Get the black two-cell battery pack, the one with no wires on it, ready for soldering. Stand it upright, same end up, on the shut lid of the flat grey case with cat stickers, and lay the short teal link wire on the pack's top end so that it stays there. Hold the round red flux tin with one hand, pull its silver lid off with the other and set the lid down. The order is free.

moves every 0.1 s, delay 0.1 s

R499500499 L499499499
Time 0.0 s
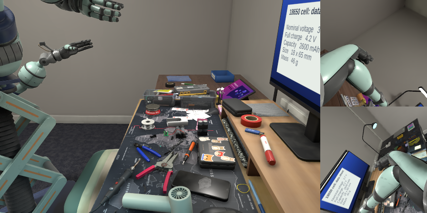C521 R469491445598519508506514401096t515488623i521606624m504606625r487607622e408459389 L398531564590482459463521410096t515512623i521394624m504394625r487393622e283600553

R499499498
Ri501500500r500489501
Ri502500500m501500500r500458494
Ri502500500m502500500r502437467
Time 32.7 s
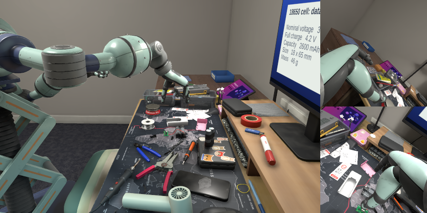C521 R515575463493599513599505514055t515499625i515594626m506544574r490540566e440526386 L436565536588523459456511411055t515501624i515405626m506457574r490460566e311601544

R481505534504483501500 L527522479502500508500e530487512
R482504533504483500500 L527522480502500508500e530485511
R482504533503482500500 L527523480501500509500e530488500
R481504532503482500500 L527522479501500509500e531487496
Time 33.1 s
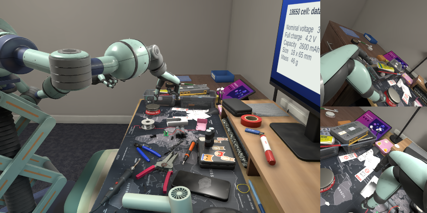C521 R507578478488598515592505540055t515499625i515594626m506544574r490540566e442529389 L448576528585534460455508411055t515501624i515405626m506457574r490460566e322598546

R481505533504483501500 L527523478502501509500e533483502
R481505533504483501500 L527522479502501509500e535478508
R482505533504482500500 L527522480502500509500e537474508
R482504532504483500500 L525521481502500508500e536472506
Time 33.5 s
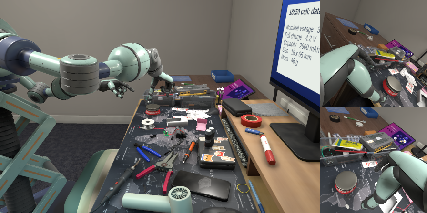C521 R499580493483597516578503563055t515499625i515594626m506544574r490540566e445533396 L460586519579546460454503412055t515501624i515405626m506457574r490460566e335592545

R483504530503484501500 L521518483501500507500e533472505
R485503525502487501500 L516514487501500506500e527476502
R489502518502490500500 L512510490501500505500e521481499
R493500511502494500500 L507505493e514487498
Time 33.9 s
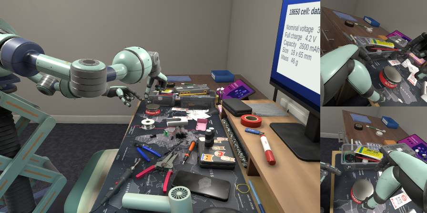C521 R493582506479597515562501578055t515499625i515594626m506544574r490540566e448538403 L469594512575554461454501411055t515501624i515405626m506457574r490460566e348581546

L502502496
R498499500
L499499499
hold
R499503499 L503501499
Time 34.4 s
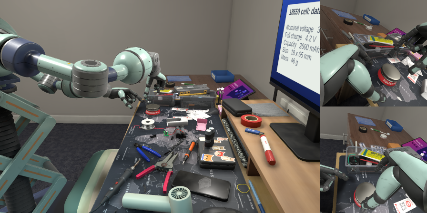C521 R492582508479596516560500580055t515499625i515594626m506544574r490540566e449539406 L471596511574556461454500411055t515501624i515405626m506457574r490460566e351579545

R498510499 L510506499e513487499
R498516499 L517509498500500501500e520479498
R499519499500500499500 L523511497e525473493
R499520499 L524511497e526473487
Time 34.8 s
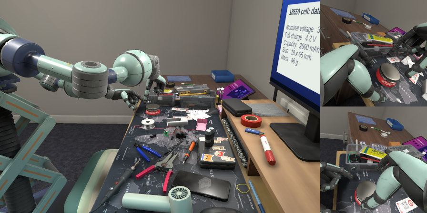C521 R492586508479596516560500580055t515499625i515594626m506544574r490540566e449540406 L475598511573556461453500412055t515501624i515405626m506457574r490460566e355575545

R498519499 L522508499e522477483
R498519499 L517505499e517483480
R498517499 L514503498
R498512499 L510502498
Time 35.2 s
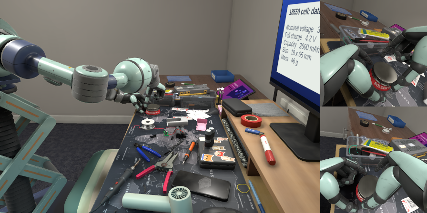C521 R492595508479597516560500580055t515499625i515594626m506544574r490540566e448543406 L485602510573556461453500412055t515501624i515405626m506457574r490460566e363566539

R499506499
hold
L498498499
Rt500503500i500498500 Lt501497500i500503500
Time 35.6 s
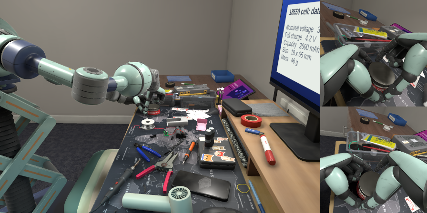C521 R492599508479597516560500580055t515499625i515594626m506544574r490540566e448544406 L489603510573556461453500412055t515501624i515405626m506457574r490460566e365564535

Rt500504500i500496500 Lt501495500i500504500
Rt500504500 Lt501495500i500504500
Rt500505500i500496500 Lt500495500i500504500
Ri500496500 Lt500495500i500504500
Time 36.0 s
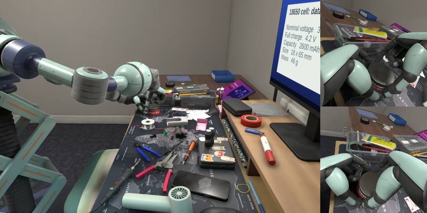C521 R492599508479597515560500580051t515501624i515591626m506544574r490540566e448544406 L489603510573556461453500412048t515496624i515409626m506457574r490460566e365564535

Rt500505500i500496500 Lt500495500i499504500
Rt500505500i500496500 Lt501496500i500504500
Ri500501500 Lt501501500i500504500
Rt501504500 Lt501499500i500501500
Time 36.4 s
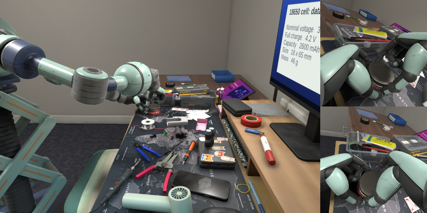C521 R492599508479597516560500580045t514506624i515587626m506544574r490540566e448544406 L489603509573556461453500412041t514491624i515413626m506457574r490460566e365564535

Rt501504500 Lt501491500i501508500m500500498r500500498
Rt501504500 Lt501483499i501515499m500500497r500500497
Rt501504500 Lt501481498i501519498m500500497r500500497
Rt501504500i501501500 Lm500500497r500500497
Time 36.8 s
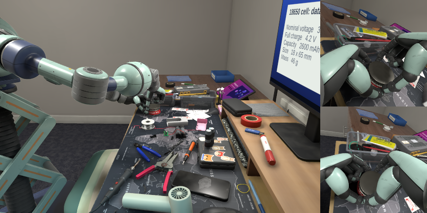C521 R492599508479597515559500580043t514509624i515589626m506544574r490540566e448544406 L489603510573556461453500412039t515489624i515415625m506457572r490460564e365564535

Rt501502500i501498500 Lt501481498i501520498m500500497r500500497
Rt501509500i501490500m500500498r500500498 Lm500500497r500500497
Rt501516499i501483500m500500497r500500497 Lt502481498i502520498m500500497r500500497
Rt502520498i501482499m500500497r500500497
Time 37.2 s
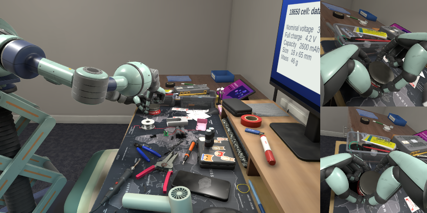C521 R492599508479597515560500580041t515510624i515587625m506544573r490540565e448544406 L489603510573556461453500412038t514489624i515415625m506457568r490460560e365564535

Rt502521498i501481499m500500497r500500497 Lm500500497r500499497
Rm500500497r500500497
Rm500500497r500500497 Lm500500497
Rm500500497r500500497 Lm500499498r500499499
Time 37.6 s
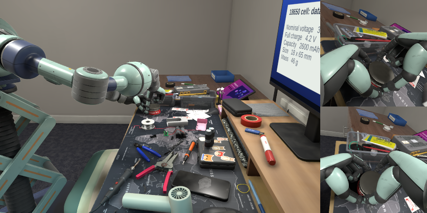C521 R492599508479597515560500580040t514511625i515586626m506544569r490541561e448544406 L489603510573556461453500412038t514489624i515415625m506457565r490459557e365564535

hold
Rm500500497r500501497
L497498499
Rm500500497
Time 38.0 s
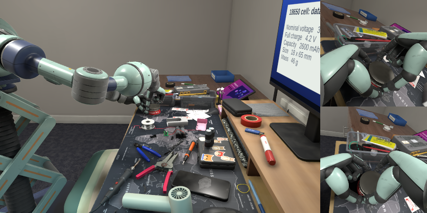C521 R492599508479597515559500580040t514511625i515586626m506544566r490541558e448544406 L489603510573556461453500412039t514489624i515415625m506456563r490458556e365564535

Rm500501498r500501499
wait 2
R499496499
R499494499
R499492500
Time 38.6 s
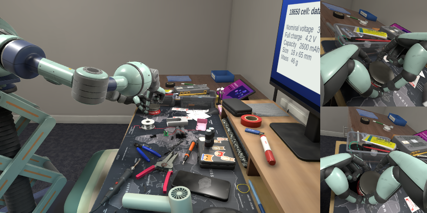C521 R492598508479597515559500580040t515511625i515586626m506545563r490542556e448544406 L488603509573556461453500412039t514489624i515415625m506456563r490458556e365564535

R499490500
R499485500
R499485497500501500500
R503484491500505500500
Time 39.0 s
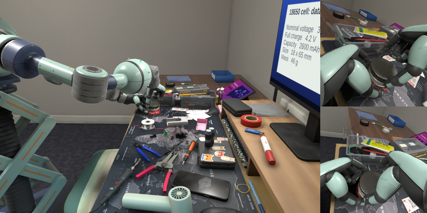C521 R492595508479597516560500580040t515511625i515586626m506545563r490542556e448543406 L488603509573556461453500412039t515489624i515415625m506456563r490458556e365564535

R508486483500509500500
R512493475500513500500 L498498499
R515501469500516500500
R515507469500517500500
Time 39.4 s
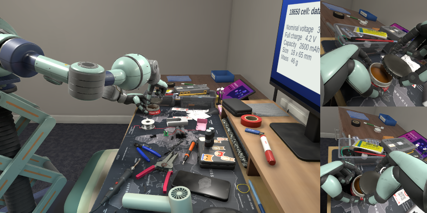C521 R495590502481597518569500572040t515511625i515586626m506545563r490542556e447539401 L488603509573556461453500412039t515489624i515415625m506456563r490458556e365564535

R514513472500516500500
R509520481499511500500
R504525489499505500500
R501524496500502500500
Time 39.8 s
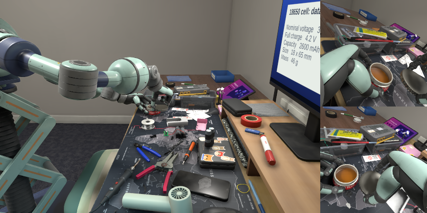C521 R501595491486597521583500556040t515511625i515586626m506545563r490542556e444537395 L488603509573556461453500412039t515489624i515415625m506456563r490458556e365564535

R499518499
R498510499
hold
hold
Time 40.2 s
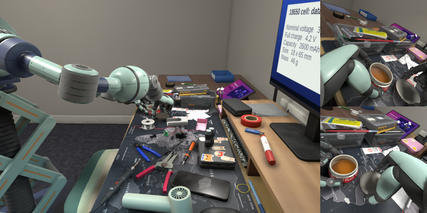C521 R502603490486597522584500554040t515511625i515586626m506545563r490542556e444540395 L488603509573556461453500412039t515489624i515415625m506456563r490458556e365564535

hold
R499500500
R499502500
R499504499
R499504499
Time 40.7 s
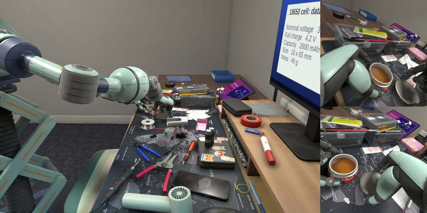C521 R502604490486597522584500554040t515511625i515586626m506545563r490542556e444540395 L488603509573556461453500412039t515489624i515415625m506456563r490458556e365564535

R498499499
hold
hold
hold
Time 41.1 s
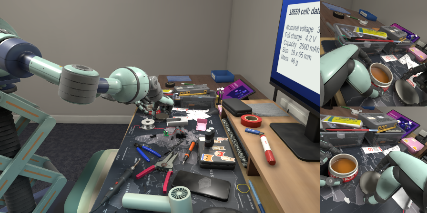C521 R502604490486597521584500554040t515511625i515586626m506545563r490542556e444540395 L488603509573556461453500412039t515489624i515415625m506456563r490458556e365564535

Rt500520497r500501499
hold
Rt500513499i501488500 Lt501487499i501513499r500499500
Rt500503500i500497500r500499501 Lt500497500i500503500r500499500
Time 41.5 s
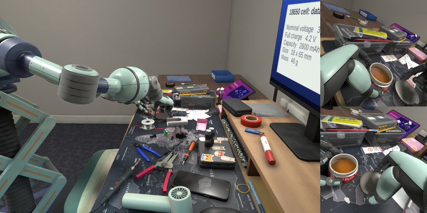C521 R502604490486597522584500554040t515511624i515587626m506545563r490543555e444540395 L488603509573556461453500412039t515489624i515415625m506456563r490458556e365564535

Rt501499500i499500500 Lt500501500i500499500r500501500
Ri500501500 Lr500501500
Rt500499500 Lt500501500
Rt500499500 Li500499500
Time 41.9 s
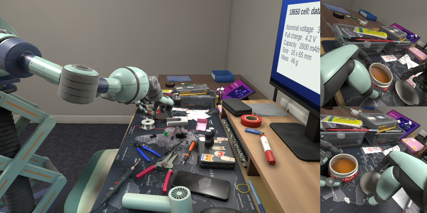C521 R502604490486597521584500554043t515509625i515589626m506545563r490542556e444540395 L488603509573556461453500412042t515491624i515413625m506456563r490458556e365564535

Rt500496500i500503500 Lt500503500i500496500
R499499499t500491500i500507500m500499504r500499503 Lt500508500i500493500m500501504r500501504
Rt500493500i500506500m500500506r500499505 Lt500508500i500494500m500500506r500501505
Ri500502500m500500506r500498506 Lm500500506r500501506
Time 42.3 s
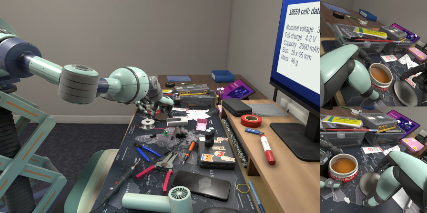C521 R502604490486597521584500554052t515503625i515594626m506544566r490541558e444540395 L488603509573556461453500412050t514497625i515408625m506456566r490459558e365564535

Ri500498500m500500506r500499506 Lm500500506r500501505
Rm500499505 Lm500500505r500500504
R499497499r500500503 L496498500r500500503
R499490499 L490496500
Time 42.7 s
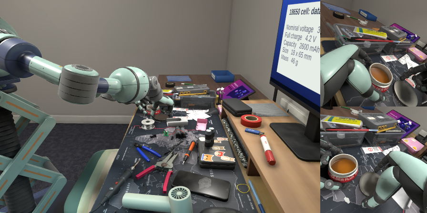C521 R502604490486597521584500554053t515501625i515593626m506543573r490540565e444540395 L488603509573556461453500412054t515500625i515406625m506456573r490460565e365564535

R498480499m500500501 L483492501e495500518
R497468498501501500500 L474487502e492499530
R493460496502503501500 L467482502e487500535
R486458493505507502500 L462478502e484502534
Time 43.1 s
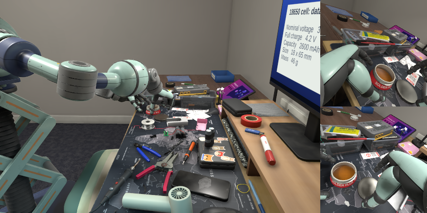C521 R501594490486596523584500554053t515501625i515593626m506543574r490540566e444537394 L480599510573556461454500411054t515500625i515406625m506456574r490460566e362565544

R481459490507510503500 L463474502e484501531
R479465488508510504500 L466474501e486500526
R480473490508509504500 L472478501e489498520
R485482493506507504500 L480483501
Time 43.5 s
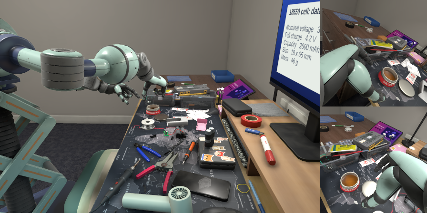C521 R493578486485593534591499542053t515501625i515593626m506543574r490540566e439528385 L465589511573556461454500411054t515500625i515406625m506456574r490460566e355566558

R491489495503505503500 L487489500
R496495497 L494495499
R498498498501500500500
hold
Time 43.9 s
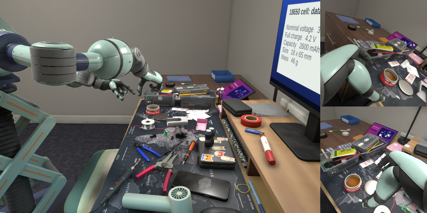C521 R490574485485591539593500536053t515501625i515593626m506543574r490540566e436523381 L461585512573556461453500411054t515500625i515406625m506456574r490460566e353566562

R499500499
hold
hold
hold
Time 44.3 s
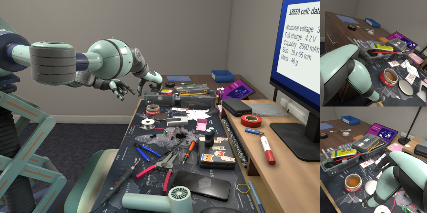C521 R490574485485591539593500536053t515501625i515593626m506543574r490540566e436523381 L461585512573556461453500412054t515500625i515406625m506456574r490460566e353566562

hold
hold
hold
hold
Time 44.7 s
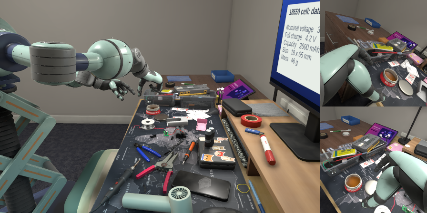C521 R490574485485591539593500536053t515501625i515593626m506543574r490540566e436523381 L461585512573556461453500412054t515500625i515406625m506456574r490460566e353566562

done
